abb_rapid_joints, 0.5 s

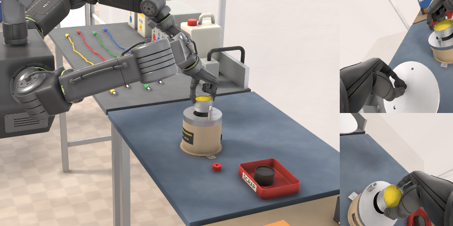R joints 117 33 -115 101 74 -62 74, 580 -102 167, 0 1 -100, 100 1 0, 34, tips 12 8 105, 13 71 105, 6 38 52, -9 35 47, -18 35 43. L joints 122 39 -117 90 103 -49 19, 604 139 216, 0 0 -100, -87 49 0, 8, tips 13 -25 104, 13 -53 105, 6 -38 53, -9 -36 47, -18 -35 43. Torso joints 678. Base. Camera -124 -1529 836, 35 84 -41, 93 -37 2
T_ROB_R: MoveAbsJ [117.2,32.8,-115.1,101.4,74.4,-61.7,74.0], vmax, fine, tool0;
T_ROB_R: g_MoveTo 33.9;
T_ROB_R: Set_thumb [12.5,7.9,104.5];
T_ROB_R: Set_index [12.5,70.9,105.3];
T_ROB_R: Set_middle [5.7,37.7,52.4];
T_ROB_R: Set_ring [-8.7,35.0,47.2];
T_ROB_R: Set_little [-18.4,35.2,42.7];
T_ROB_L: MoveAbsJ [121.6,38.8,-117.1,90.1,102.5,-48.7,19.5], vmax, fine, tool0;
T_ROB_L: g_MoveTo 8.0;
T_ROB_L: Set_thumb [13.0,-25.1,103.8];
T_ROB_L: Set_index [12.7,-53.5,105.0];
T_ROB_L: Set_middle [5.6,-37.8,53.0];
T_ROB_L: Set_ring [-8.9,-35.8,47.0];
T_ROB_L: Set_little [-18.4,-35.3,42.9];
Set_torso [678.2];
Set_base [0.0,0.0,0.0];

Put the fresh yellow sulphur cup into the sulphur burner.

T_ROB_R: MoveAbsJ [116.3,32.5,-115.5,101.9,72.6,-61.5,75.8], vmax, fine, tool0;
T_ROB_R: g_MoveTo 19.0;
T_ROB_R: Set_thumb [13.8,19.6,103.9];
T_ROB_R: Set_index [13.0,60.2,104.6];
T_ROB_R: Set_middle [5.7,37.8,52.3];
T_ROB_R: Set_ring [-8.9,35.1,47.1];
T_ROB_R: Set_little [-18.1,35.2,42.6];
T_ROB_L: MoveAbsJ [121.7,38.8,-117.1,90.1,102.5,-48.7,19.4], vmax, fine, tool0;
T_ROB_L: g_MoveTo 0.0;
T_ROB_L: Set_thumb [14.0,-40.0,98.8];
T_ROB_L: Set_index [14.9,-38.2,99.5];
T_ROB_L: Set_ring [-9.0,-35.9,46.7];
T_ROB_L: Set_little [-18.0,-35.3,43.0];
Set_base [-0.1,0.1,0.0];
